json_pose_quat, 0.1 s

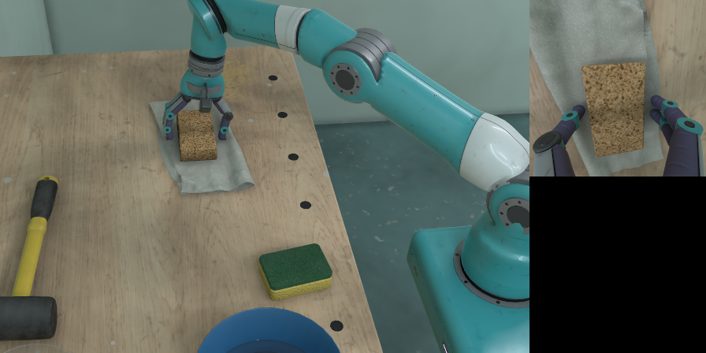R 499 -346 24, 15 10 -98, 99 0 15, 80, tips 0 -48 123, 10 46 123, -10 47 123. Camera 553 650 840, -13 -72 -68, -99 14 4
{"arm": {"position": [0.499, -0.346, 0.024], "rotation": [0.019, 0.703, 0.706, 0.087], "gripper": 0.080, "thumb": [0.000, -0.048, 0.123], "index": [0.010, 0.046, 0.123], "middle": [-0.010, 0.047, 0.123]}}

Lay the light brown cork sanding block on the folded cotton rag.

{"arm": {"position": [0.498, -0.346, 0.028], "gripper": 0.081, "thumb": [0.000, -0.048, 0.122], "index": [0.010, 0.047, 0.123]}}
